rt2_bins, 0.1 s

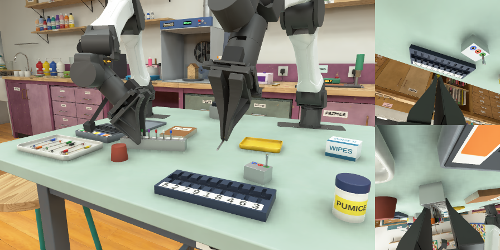R 432 -121 23, -9 70 -71, -99 -15 -1, 30. L 553 117 85, 52 -14 -84, 11 99 -10, 4. Camera 997 200 205, -92 -32 -23, -32 95 -1

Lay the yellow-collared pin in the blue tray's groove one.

0 128 128 128 128 128 128 188 132 130 122 134 126 125 255
